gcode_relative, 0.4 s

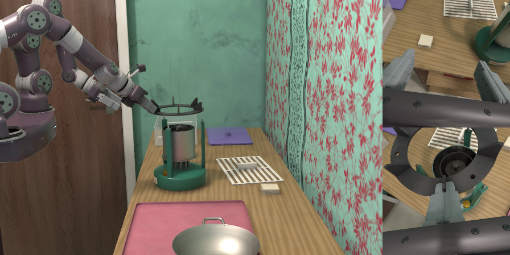R 496 67 296, 63 42 -65, 56 -83 0, 3. L 349 338 269, 82 1 -58, -2 -100 -5, 94. Base. Camera 540 -1498 602, 6 97 -24, 100 -7 -2

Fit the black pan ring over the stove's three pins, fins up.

T1 G91 G1 X3.0 Y-15.1 Z-8.6 A0.7 B-0.3 C0.5 S0.1
